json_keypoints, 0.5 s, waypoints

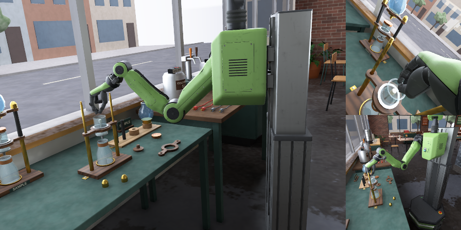R 656 -139 272, 13 1 -99, 99 4 13, 0, tips 16 41 122, 23 55 124, 6 55 124, -10 40 63. Base. Camera 31 1014 595, 23 -93 -28, -97 -22 -7
{"arm": {"points": [640.0, -139.8, 390.6, 646.1, -139.5, 270.3, 665.9, -138.6, 273.0], "thumb": [15.9, 41.3, 121.9], "index": [22.9, 54.6, 124.3], "middle": [6.2, 54.7, 123.8], "ring": [-10.4, 40.4, 62.9]}, "base": [0.0, 0.0, 0.000]}

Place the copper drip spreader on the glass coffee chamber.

{"arm": {"points": [624.9, -200.3, 445.0, 594.1, -189.5, 319.9, 687.9, -206.7, 332.4], "thumb": [14.5, 0.8, 124.7], "index": [23.4, 92.6, 125.9], "middle": [6.3, 91.9, 125.6], "ring": [-10.4, 40.5, 65.4]}}
